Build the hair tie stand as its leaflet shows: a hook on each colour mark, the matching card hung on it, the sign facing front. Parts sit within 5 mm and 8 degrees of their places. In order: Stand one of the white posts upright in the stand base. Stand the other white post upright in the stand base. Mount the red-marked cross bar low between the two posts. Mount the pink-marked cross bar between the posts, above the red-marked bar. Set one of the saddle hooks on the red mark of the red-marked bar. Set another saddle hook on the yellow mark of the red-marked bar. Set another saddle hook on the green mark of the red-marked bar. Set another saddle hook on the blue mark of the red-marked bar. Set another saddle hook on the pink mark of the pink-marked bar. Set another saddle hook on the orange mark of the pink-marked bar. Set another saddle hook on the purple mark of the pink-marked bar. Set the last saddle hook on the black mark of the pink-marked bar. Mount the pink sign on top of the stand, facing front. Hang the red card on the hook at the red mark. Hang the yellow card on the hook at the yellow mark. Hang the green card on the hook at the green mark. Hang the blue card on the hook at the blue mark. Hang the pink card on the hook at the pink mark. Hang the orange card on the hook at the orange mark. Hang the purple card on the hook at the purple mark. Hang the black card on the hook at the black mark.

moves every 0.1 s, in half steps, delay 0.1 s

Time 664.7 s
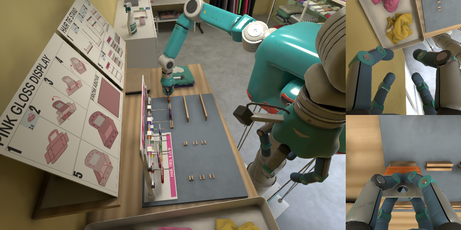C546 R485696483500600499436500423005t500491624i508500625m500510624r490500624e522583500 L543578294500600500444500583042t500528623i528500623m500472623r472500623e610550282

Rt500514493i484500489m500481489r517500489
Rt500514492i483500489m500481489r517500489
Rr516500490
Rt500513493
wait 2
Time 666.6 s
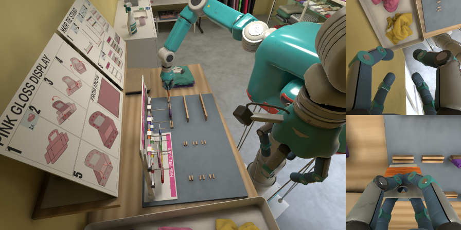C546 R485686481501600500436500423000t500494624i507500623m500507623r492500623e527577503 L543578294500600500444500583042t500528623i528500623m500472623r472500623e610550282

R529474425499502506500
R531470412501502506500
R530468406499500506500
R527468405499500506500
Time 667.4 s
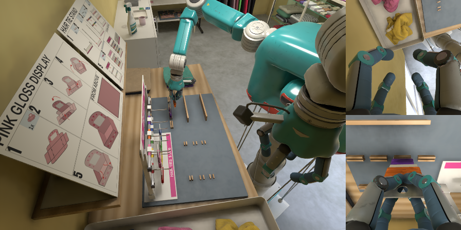C546 R496674445493600499436495423000t500494624i507500623m500507623r492500623e522577498 L543578294500600500444500583042t500528623i528500623m500472623r472500623e610550282

R514464401499502506500
R512466401499500504500
R510466402499500504500
R509464402499500504500
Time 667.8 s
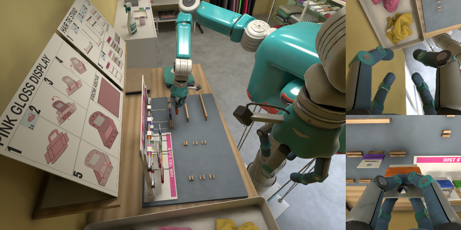C546 R499667423489599499436492423000t500494624i507500623m500508624r492500623e513578487 L543578294500600500444500583042t500528623i528500623m500472623r472500623e610550282

R509464402499500504500
R507466403499500506500e466496413
R507466403
R506466401501500504500
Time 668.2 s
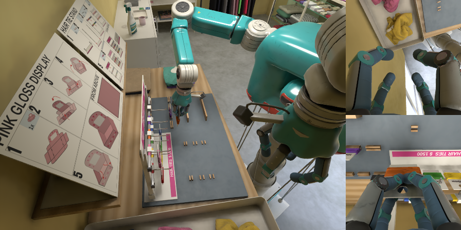C546 R501660402485599499436489424000t500494624i507500623m500508624r492500623e504579469 L543578294500600500444500583042t500528623i528500623m500472623r472500623e610550282

R506466401499500504500
R504466401499500504500
R503468405499502504500i483499489r515499491
R496474411499500506500i483499489r515499491
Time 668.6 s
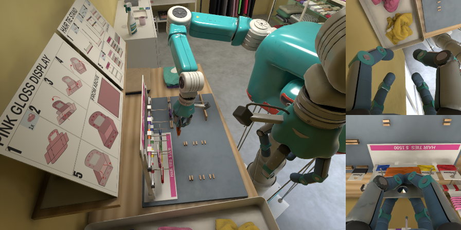C546 R501653380482598499437488424000t500494624i507500623m500508624r492500623e500578449 L543578294500600500444500583042t500528623i528500623m500472623r472500623e610550282

R484482424498500509500i483499489r515499491e506496427
R473492450498500511500i483499489r515499491
R469500480500500508500i483499489r515499491
R481500498499500504500i483499489r515499491
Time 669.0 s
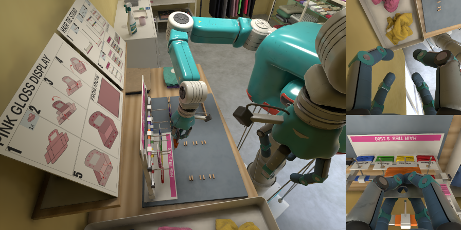C546 R498650364477597498437484424000t500494624i507500623m500508624r492500623e501578434 L543578293500600500444500583042t500528623i528500623m500472623r472500623e610550282

R494498501i483499489r515499491
Ri483499489r515499491
Ri483499489r515499491
Ri483499489r515499491
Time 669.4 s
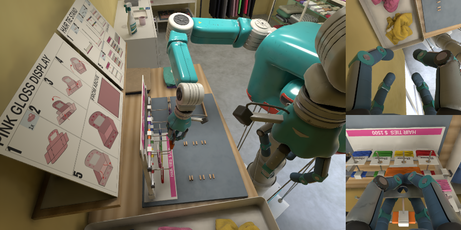C546 R495650363475597498437482424000t500494624i507500623m500508624r492500623e501578433 L543578294500600500444500583042t500528623i528500623m500472623r472500623e610550282

Ri483499489r515498491
Ri483499489r515498491
R505498503i483498489r515498491
Ri483498489r515498492
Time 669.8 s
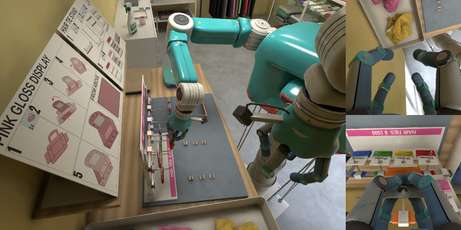C546 R495650363475597498437482424000t500494624i507500623m500508624r492500623e501578434 L543578294500600500444500583042t500528623i528500623m500472623r472500623e610550282

Ri483498489r515498492
Ri483498489r515498491
Ri483498489r515498491
R494498499i483498489r515498491
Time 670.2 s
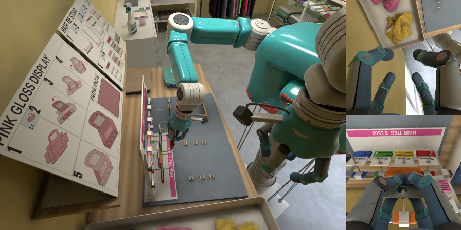C546 R495650363475597498437482424000t500494624i507500623m500508624r492500623e501578434 L543578294500600500444500583042t500528623i528500623m500472623r472500623e610550282

R482498500502500502500i483498489r515498491
R475500499i483498489r515498491
R473500497i483498489r515498491
R473500497500500502500i483498489r515498491
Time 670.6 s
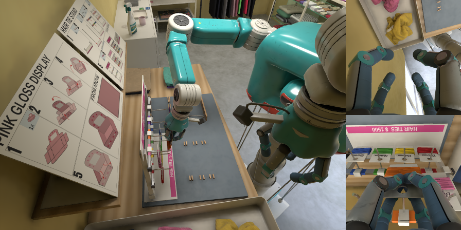C546 R492651363474597499437483424000t500494624i507500623m500508624r492500623e501579433 L543578294500600500444500583042t500528623i528500623m500472623r472500623e610550282

R471500500499500504500i483498489r515498491
R467500499499500506500i483498489r515498491
R463496497500500508500i483498489r515498491
R469496498498500509500i483498489r515498491
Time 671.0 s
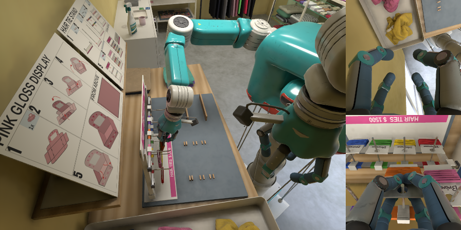C546 R485651362472596499438481424000t500494624i507500623m500508624r492500623e501580433 L543578294500600500444500583042t500528623i528500623m500472623r472500623e610550282

R482500500i483498489r515498491
R492502502i483498489r515498491
R498498500500500502500i483498489r515498491
Ri483498489r515498491
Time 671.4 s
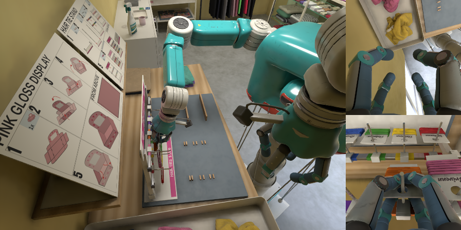C546 R480652362468595498439478424000t500494624i507500623m500508624r492500623e501581433 L543578294500600500444500583042t500528623i528500623m500472623r472500623e610550282

Ri483498489r515498491
Ri483498489r515498491
Rt500507497i491499495m500491496r508499496
Rt500501500i499500500m500499500r501500500
Rt500499500i501500500m500501500r499500500
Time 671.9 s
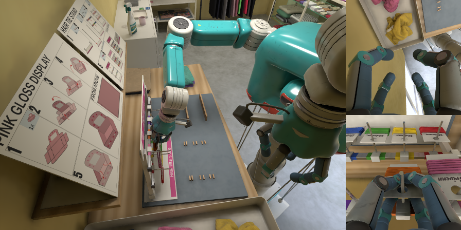C546 R480652362468595498439478424002t500493624i508500623m500508624r492500623e501581432 L543578294500600500444500583042t500528623i528500623m500472623r472500623e610550282

R502498502t500498499i502500499m500502499r497500499
Rt500497499i503500499m500503499r497500499
Rt500492499i508500499m500508499r492500499
Rt500490499i510500500m500509499r491500500
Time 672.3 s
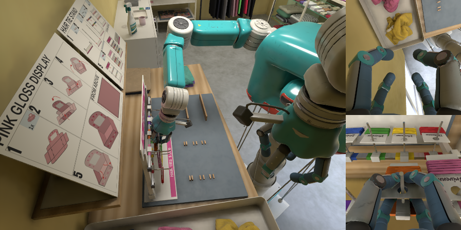C546 R480652362468595498439478424007t500490624i511500623m500511623r488500623e501581432 L543578294500600500444500583042t500528623i528500623m500472623r472500623e610550282

Rt500494500i506500500m500506500r495500500
Rt500498500i502500500m500502500r499500500
Rr501500500
Rt500501500i499500500
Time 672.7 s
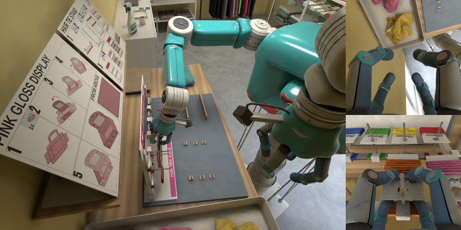C546 R480652362468595498439478424021t500482623i517500623m500517623r483500623e501581432 L543578294500600500444500583042t500528623i528500623m500472623r472500623e610550282

hold
hold
hold
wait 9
R504482501t500498500i502500500m500502500r498500500
